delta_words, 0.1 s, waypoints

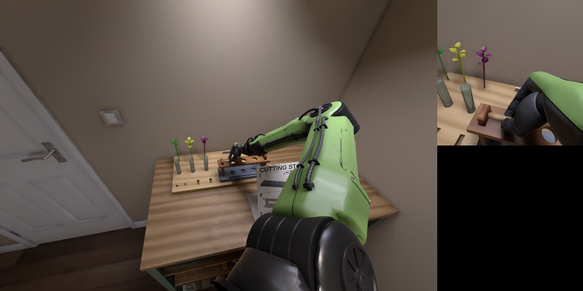R 62 595 593, -44 89 -6, -8 2 100, 0, tips 15 35 124, 16 55 126, 6 45 63, -10 43 56. Base. Head -49 40. Camera 749, 0 64 76, 100 0 0

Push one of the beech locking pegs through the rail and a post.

R right 7 up 1 away 1 tipnear 1 ccw 1 tipleft 1t502510497i502489496m500500500r500499500 B500500500 E501500
